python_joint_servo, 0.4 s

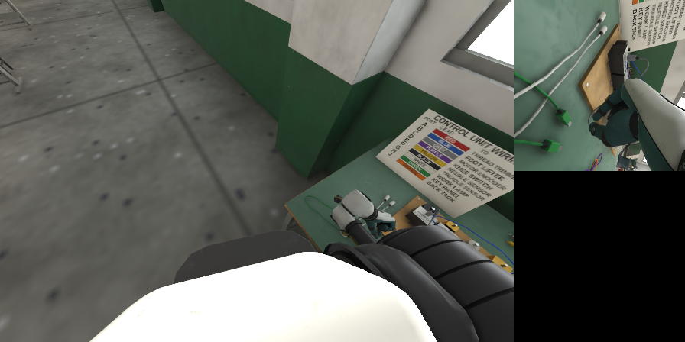R joints -27 32 98 -11 -102 65, 105 -521 73, -69 -12 -71, 27 -96 -9, 0, tips 15 37 124, 16 56 126, 6 44 74, -10 40 66, -22 39 60. Torso joints 454. Base. Head -12 57. Camera 57 -20 783, 53 -11 -84, -21 -98 0
arm.servo_j([-0.471, 0.564, 1.710, -0.189, -1.780, 1.132])
arm.gripper.move(0.000)
arm.move_thumb(0.015, 0.037, 0.124)
arm.move_index(0.016, 0.056, 0.126)
arm.move_middle(0.006, 0.044, 0.074)
arm.move_ring(-0.010, 0.040, 0.066)
arm.move_little(-0.022, 0.039, 0.060)
torso.move(0.454)
base.move(0.000, 0.000, 0.000)
head.move(-0.215, 1.002)

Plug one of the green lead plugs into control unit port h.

arm.servo_j([-0.415, 0.463, 1.582, -0.328, -1.732, 1.203])
arm.move_thumb(0.015, 0.038, 0.124)
arm.move_index(0.016, 0.056, 0.125)
arm.move_little(-0.021, 0.039, 0.060)
